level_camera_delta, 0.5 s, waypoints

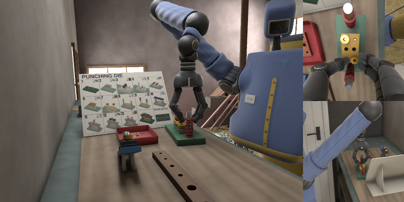R 133 187 777, 0 100 0, 100 0 9, 23, tips 0 -23 176, 15 22 177, -15 22 177. Camera 281, 0 15 99, 100 3 0

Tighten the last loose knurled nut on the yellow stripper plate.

R501501498499424500487t500507500i500494500m500494501
